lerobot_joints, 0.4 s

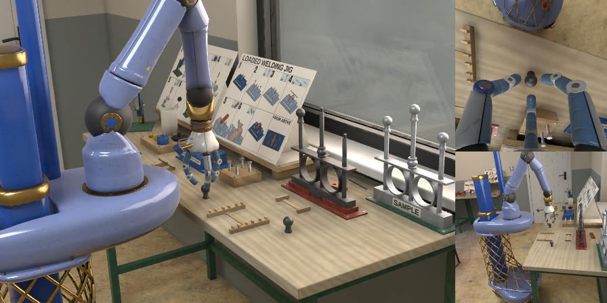R joints 11 30 35 136 -43 25 -17, 353 112 54, 0 0 -100, 21 98 0, 40, tips 0 -28 147, 24 14 146, -24 14 146. Torso joints 527. Base. Camera -398 -1481 710, 44 84 -31, 88 -47 -5
{"j1.pos": 11.1, "j2.pos": 30.2, "j3.pos": 35.4, "j4.pos": 136.2, "j5.pos": -43.1, "j6.pos": 24.9, "j7.pos": -16.8, "grip.pos": 28, "thumb_x.pos": 0.0, "thumb_y.pos": -27.7, "thumb_z.pos": 146.8, "index_x.pos": 24.3, "index_y.pos": 13.6, "index_z.pos": 146.3, "middle_x.pos": -24.0, "middle_y.pos": 14.2, "middle_z.pos": 146.3, "t1.pos": 526.6, "forward.pos": 0.0, "left.pos": 0.0, "turn_left.pos": 0.0}

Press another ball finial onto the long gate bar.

{"j1.pos": 7.4, "j2.pos": 32.7, "j3.pos": 31.2, "j4.pos": 136.2, "j5.pos": -48.0, "j6.pos": 22.0, "j7.pos": -12.2, "grip.pos": 28, "thumb_x.pos": 0.0, "thumb_y.pos": -27.1, "thumb_z.pos": 146.2, "index_x.pos": 24.4, "index_y.pos": 13.6, "index_z.pos": 146.3, "middle_x.pos": -24.1, "middle_y.pos": 14.2, "middle_z.pos": 146.2, "t1.pos": 526.0, "forward.pos": 0.0, "left.pos": 0.0, "turn_left.pos": 0.0}
